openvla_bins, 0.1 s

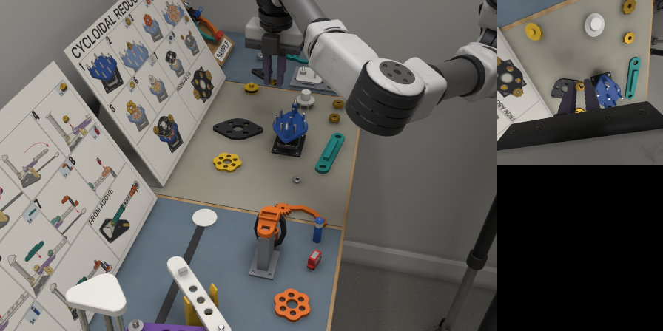R 52 -179 1154, 0 77 63, 95 20 -23, 16. Camera 697, 2 -78 -63

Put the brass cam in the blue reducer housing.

131 130 122 128 156 151 0
